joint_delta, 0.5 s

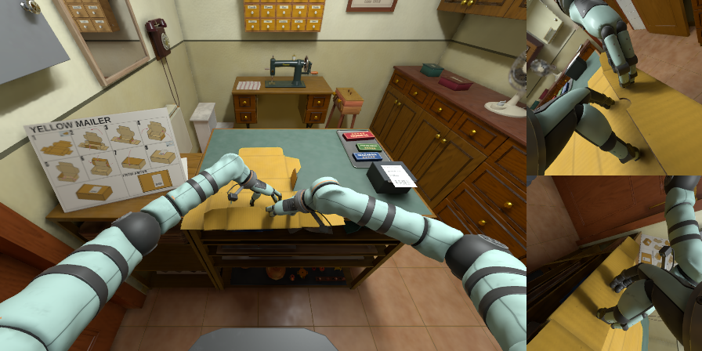R joints 48 44 -54 106 75 -57 -23, 473 -61 43, 44 1 -90, -4 100 -1, 41, tips 13 13 105, 18 66 105, 3 66 105. L joints 60 18 -46 59 103 -76 -33, 532 -9 13, 0 -3 -100, -4 100 -3, 81, tips 13 7 103, 18 -88 105, 3 -90 106. Torso joints 293. Base. Head 0 40. Camera 113 -1 566, 72 0 -70, 0 -100 0

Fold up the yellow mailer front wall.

R502494496483500499496499t500501500i500499500m500501501 L498493500481498503485498t499498500i500499499m500504500 B500500500 E501500
